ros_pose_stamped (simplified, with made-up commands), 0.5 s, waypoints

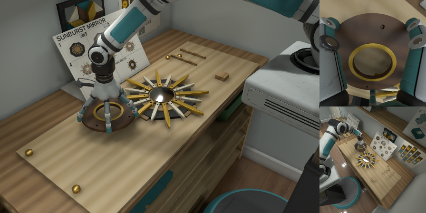R 598 356 66, 1 1 -100, -33 -94 -1, 158, tips 0 -107 134, 102 -33 135, 62 85 136, -62 85 136, -101 -33 136. Base. Camera -102 817 743, 54 -57 -62, -72 -69 1
pose: {position: {x: 0.5981, y: 0.3557, z: 0.0658}, orientation: {x: -0.986, y: 0.168, z: -0.004, w: 0.004}}
gripper: {position: 0.1581}
thumb: {thumb_x: 0.0000, thumb_y: -0.1073, thumb_z: 0.1343}
index: {index_x: 0.1018, index_y: -0.0332, index_z: 0.1353}
middle: {middle_x: 0.0622, middle_y: 0.0854, middle_z: 0.1362}
ring: {ring_x: -0.0622, ring_y: 0.0851, ring_z: 0.1362}
little: {little_x: -0.1011, little_y: -0.0333, little_z: 0.1356}
base: {forward: 0.0000, left: 0.0000, turn_left: 0.000}

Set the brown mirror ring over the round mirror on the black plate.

pose: {position: {x: 0.5800, y: 0.2303, z: 0.0691}, orientation: {x: -0.982, y: 0.190, z: 0.001, w: 0.000}}
thumb: {thumb_x: 0.0000, thumb_y: -0.0947, thumb_z: 0.1406}
index: {index_x: 0.0802, index_y: -0.0263, index_z: 0.1454}
middle: {middle_x: 0.0502, middle_y: 0.0684, middle_z: 0.1452}
ring: {ring_x: -0.0491, ring_y: 0.0675, ring_z: 0.1454}
little: {little_x: -0.0795, little_y: -0.0263, little_z: 0.1452}
base: {forward: 0.0000, left: 0.0002, turn_left: 0.000}
